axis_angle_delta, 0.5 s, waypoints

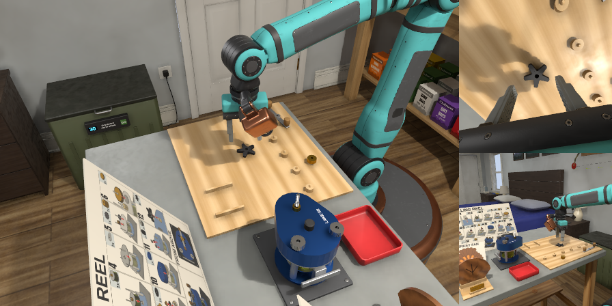R 489 22 917, 0 1 -100, -96 29 0, 65. Camera 750 708 1510, -22 -71 -66, -94 34 -4

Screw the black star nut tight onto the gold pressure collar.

position: 0.0 -0.1 -4.6; rotation: -0.36 0.38 0.85 0.9
